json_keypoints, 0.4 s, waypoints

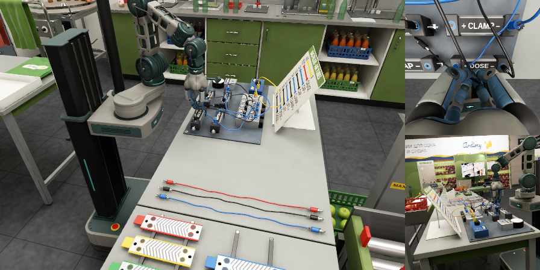R 354 68 937, 1 0 -100, -76 -65 -1, 1, tips 0 -11 159, 10 0 160, 0 9 160, -11 0 160. Base. Camera 572 -1043 1584, -14 80 -59, 99 17 -1
{"arm": {"points": [353.1, 67.9, 1057.1, 361.9, 75.2, 937.2, 345.8, 61.6, 937.1], "thumb": [0.0, -11.0, 158.6], "index": [10.1, 0.0, 159.7], "middle": [0.0, 9.1, 160.1], "ring": [-11.2, 0.0, 159.9]}, "base": [0.0, 0.0, 0.000]}

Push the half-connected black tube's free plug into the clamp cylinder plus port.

{"arm": {"points": [353.4, 67.0, 1072.5, 361.6, 73.4, 952.6, 346.4, 60.4, 952.5], "thumb": [0.0, 1.2, 152.4], "index": [-10.7, 0.0, 147.8], "middle": [0.0, -11.4, 147.5], "ring": [10.6, 0.0, 147.8]}}
